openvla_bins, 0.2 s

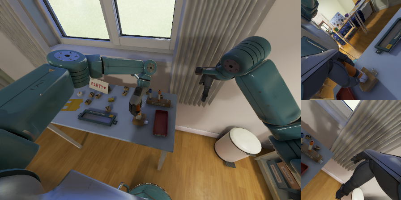R 238 -45 455, 0 69 73, 29 -70 66, 96, tips 15 -12 123, 21 106 124, 4 106 125. L -69 50 539, 1 69 72, 40 -66 63, 37, tips 15 -20 124, 24 -73 125, 6 -73 126. Base. Camera 547, 0 -69 -73

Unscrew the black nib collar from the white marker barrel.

128 128 128 128 128 128 255 128 128 128 128 128 128 128 128 128 128 128 128 128 146 148 100 128 128 128 128 128 128 128 128 128 128 128 128
